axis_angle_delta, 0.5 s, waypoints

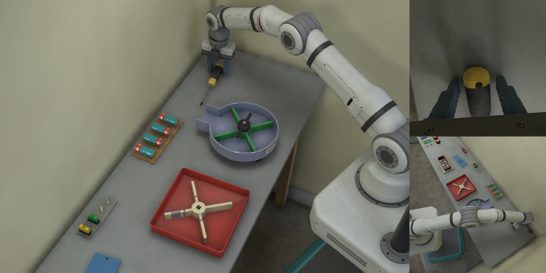R 781 -64 20, -1 0 -100, -90 -43 1, 48. Base. Camera -209 954 1268, 48 -46 -75, -69 -72 0

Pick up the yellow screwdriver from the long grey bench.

position: 0.0 0.1 -0.5; rotation: -0.09 -0.14 -0.99 0.5; gripper: 0.8
base: 0.0 0.0 0.0
